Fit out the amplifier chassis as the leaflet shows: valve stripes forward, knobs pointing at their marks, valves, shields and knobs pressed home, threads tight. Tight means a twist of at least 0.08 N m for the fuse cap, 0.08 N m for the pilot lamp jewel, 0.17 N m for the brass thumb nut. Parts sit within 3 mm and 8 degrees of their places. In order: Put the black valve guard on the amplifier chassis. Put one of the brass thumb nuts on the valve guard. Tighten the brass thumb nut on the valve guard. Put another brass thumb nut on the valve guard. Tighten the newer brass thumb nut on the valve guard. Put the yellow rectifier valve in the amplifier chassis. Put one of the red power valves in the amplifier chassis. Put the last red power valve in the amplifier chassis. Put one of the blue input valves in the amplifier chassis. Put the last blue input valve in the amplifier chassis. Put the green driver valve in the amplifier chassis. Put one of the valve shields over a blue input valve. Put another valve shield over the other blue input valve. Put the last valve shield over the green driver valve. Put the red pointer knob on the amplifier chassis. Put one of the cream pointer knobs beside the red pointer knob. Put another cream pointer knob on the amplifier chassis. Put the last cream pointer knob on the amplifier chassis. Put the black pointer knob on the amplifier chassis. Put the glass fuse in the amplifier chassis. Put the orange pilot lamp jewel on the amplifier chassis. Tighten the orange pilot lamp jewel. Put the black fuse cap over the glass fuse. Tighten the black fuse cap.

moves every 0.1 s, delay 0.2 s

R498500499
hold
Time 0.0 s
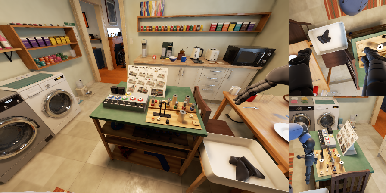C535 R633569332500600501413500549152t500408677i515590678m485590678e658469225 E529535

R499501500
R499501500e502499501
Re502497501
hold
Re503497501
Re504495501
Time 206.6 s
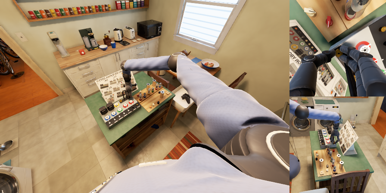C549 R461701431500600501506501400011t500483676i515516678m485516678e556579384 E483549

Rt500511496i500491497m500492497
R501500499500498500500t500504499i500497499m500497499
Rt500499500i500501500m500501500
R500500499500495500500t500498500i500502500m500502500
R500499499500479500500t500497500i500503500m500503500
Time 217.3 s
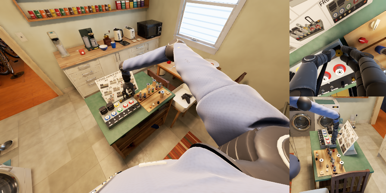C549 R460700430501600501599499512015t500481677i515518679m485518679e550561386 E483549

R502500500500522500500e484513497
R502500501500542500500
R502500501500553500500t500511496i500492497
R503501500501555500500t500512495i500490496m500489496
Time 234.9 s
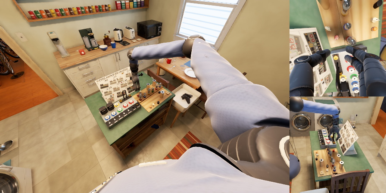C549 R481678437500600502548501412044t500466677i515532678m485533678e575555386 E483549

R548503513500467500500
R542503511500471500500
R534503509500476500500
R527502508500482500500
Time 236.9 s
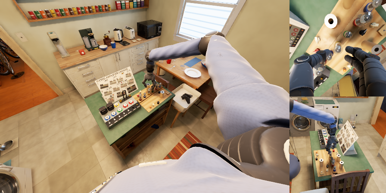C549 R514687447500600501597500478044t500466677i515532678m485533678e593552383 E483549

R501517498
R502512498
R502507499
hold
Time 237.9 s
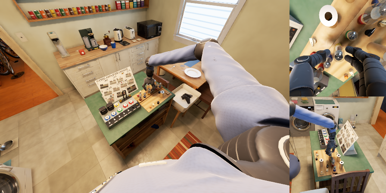C549 R514698447500600501597500478044t500466677i515532678m485533678e591559383 E483549

Rt500505500i500495500m500494500
Rt500505500i500495500m500494500
Rt500505500i500495500m500494500
Rt500501500i500499500m500499500
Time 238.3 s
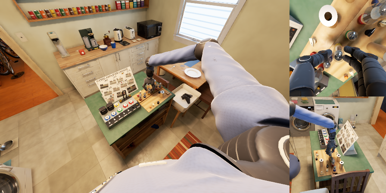C549 R514698447500600501597500478031t500472676i515526678m485526678e591559383 E483549

Rt500511496i500492497m500491497
Rt500523491i500483494m500482493
Rt500531485i500476490m500475489
R501497499i500477491
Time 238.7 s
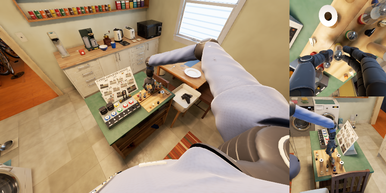C549 R514698447500600501597500478025t500475676i515523678m485523678e591559383 E483549

R501491499t500530486i500476491m500475490
R502479499
R502465499t500529487
R501452499
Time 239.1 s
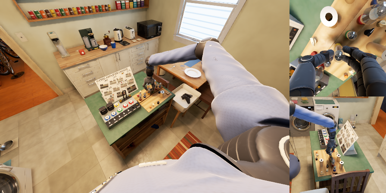C549 R514696447500600501597500478023t500477676i515523678m485522678e591558383 E483549

R500443498
R492441493499502499500
R478447487499505499500
R464458480499508499500e463483508
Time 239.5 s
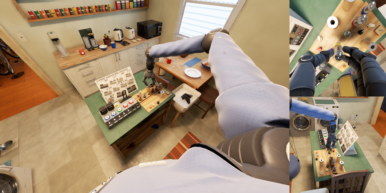C549 R513675446500600502597501477023t500477676i515523678m485522678e596548382 E483549

R453471474499510500500e456488509
R448481470499511500500e448483509
R447485469500511500500e444487509
R447483470500511500500e445492508
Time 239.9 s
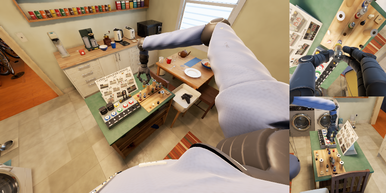C549 R496658438500600501594501465023t500477676i515523678m485522678e591538382 E483549

R446485468499512501500e441489506
R448485469499512501500e439487504
R448485469500512500500e441494503
R447485469500512500500e442501502
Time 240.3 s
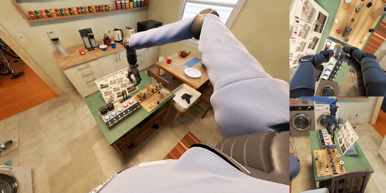C549 R474652425500600501586501450023t500477676i515523678m485522678e575530384 E483549

R446485469500511501500e438495499
R447485470500511501500e436487495
R447485469500512501500e436492494
R450497470500511501500e439509496
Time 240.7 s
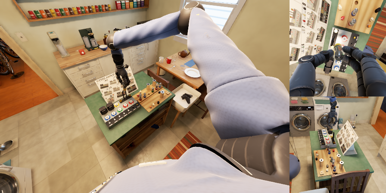C549 R454646414500600502578501438023t500477676i515523678m485522678e557525384 E483549

R456517473499510501500e442524497
R469538481499507500500
R485552491
R497555497
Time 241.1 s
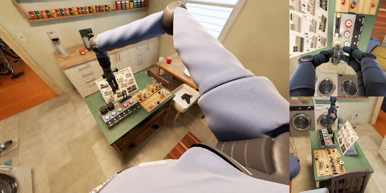C549 R430647401500600501566501425023t500477676i515523678m485522678e539524383 E483549

R503552499
R503542498501500501500
R503534498
R502524498
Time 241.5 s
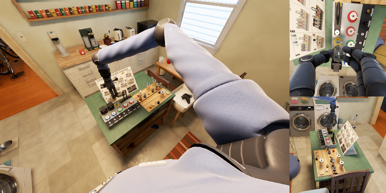C549 R428669400500600501565500424023t500477676i515523678m485522678e531539383 E483549

R502516499
R502508500
hold
R502501499
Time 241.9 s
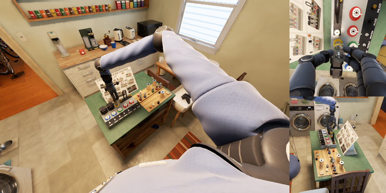C549 R428678400500600501565501424023t500477676i515523678m485522678e530546384 E483549

hold
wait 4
R502501499
R501504499
R501506500
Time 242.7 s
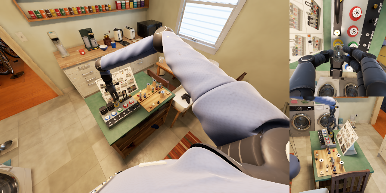C549 R428679400500600501565501424023t500477676i515523678m485522678e530547384 E483549

R501506500499500499500
R501505500e478507495
R501505499
R502505499
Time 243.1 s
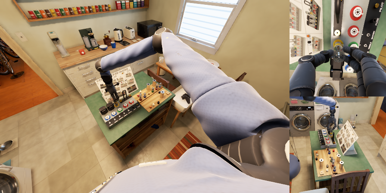C549 R428681400500600501565501424023t500477676i515523678m485522678e529548383 E483549

R502506499
R502505499t500528487i500475490
R501505499
R501505499
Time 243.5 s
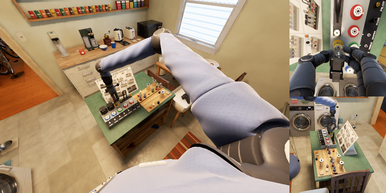C549 R428683400501600500565500424023t500477676i515523678m485522678e528549383 E483549

R501505499
R502504499
hold
hold
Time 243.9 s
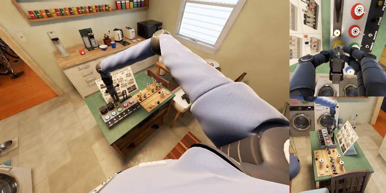C549 R428685400501600500565500424023t500477676i515523678m485522678e528550383 E483549

hold
R501504499
R501507499
R502509499
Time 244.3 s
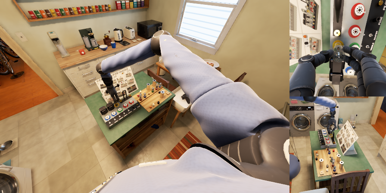C549 R428685400501600501565500424023t500477676i515523678m485522678e528550383 E483549

R503510499
R503511498
R502512498t500529486i500476491
R502512499
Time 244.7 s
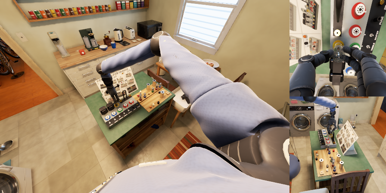C549 R427686401500600501565500424023t500477675i515523677m485522678e527552384 E483549

hold
R503507499
R503503499
R503501499
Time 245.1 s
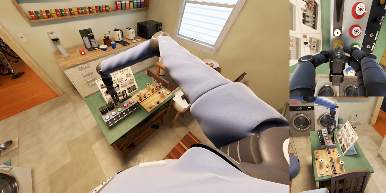C549 R427687401501600500565500424022t500478675i515523677m485522678e526552384 E483549

R503499499
R503498498
hold
hold
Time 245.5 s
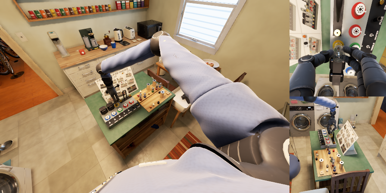C549 R428686400501600500565500424023t500477675i515523677m485522678e527551383 E483549

R502499498
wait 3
Rt500518493i500485495m500485495
Rt500503499i500497499m500497499
Rt500499500i500501500m500501500
Rt500498500i500503500m500503500
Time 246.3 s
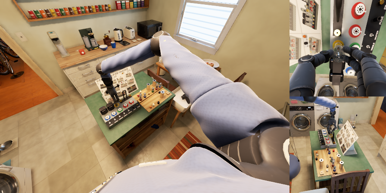C549 R428686400501600500565500424023t500477676i515523677m485522678e527551383 E483549

Rt500498500i500504500m500504500
Rt500495500i500506500m500508500
Rt500490500i500508500m500510500
Rt500492500m500507500
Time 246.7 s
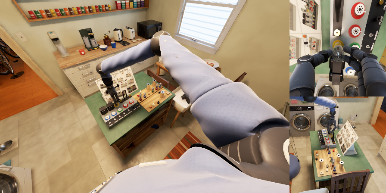C549 R428686400501600501565500424030t500473676i515526678m485525678e527551383 E483549

Rt500496500
hold
R502498499
R502491499
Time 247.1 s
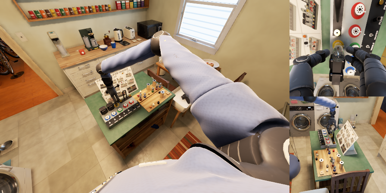C549 R428686400501600501565500424047t500464676i515533678m485534678e527551383 E483549

R502481500
R502466500
R505454502
R512445505
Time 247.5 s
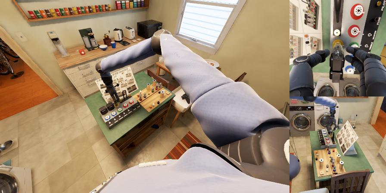C549 R428682400500600501565500424047t500465676i515534678m485534678e528549383 E483549

R524451513
R540471523e518483501
R553493531
R557506534
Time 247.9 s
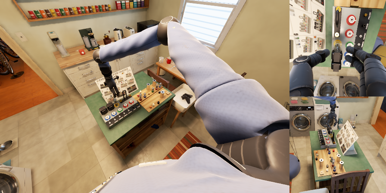C549 R432661403500600501565501424047t500465676i515534678m485534678e537536384 E483549

R557511534
R557512533
R557511533e523507501
R558511533e519508501
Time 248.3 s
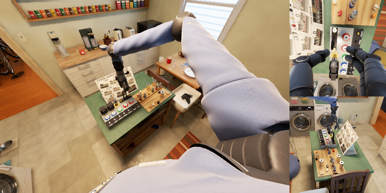C549 R454661416500600500565500424047t500465676i515534678m485534678e554533385 E483549

R557510533e519508500
R557511533e516510500
R557512533e513512500
R556511533e511511500
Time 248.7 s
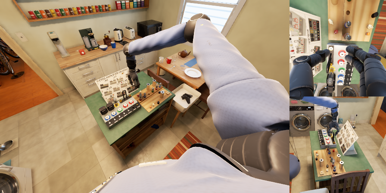C549 R474665429500600500565500424047t500465676i515534678m485534678e571535385 E483549

R556512533e508511500
R558512533
R557511533
R556511532
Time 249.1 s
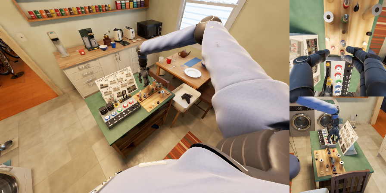C549 R500670445500600500565500424047t500465676i515534678m485534678e583537384 E483549

R553511531
R548510527
R540508523501500500500e494522503
R532506518e490522504
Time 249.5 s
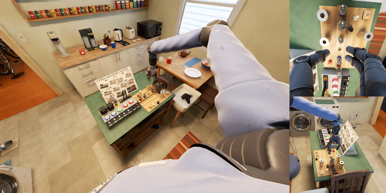C549 R523675459500600500565500424047t500465676i515534678m485534678e591540382 E483549

R525506512
R516502508
R510503504
hold
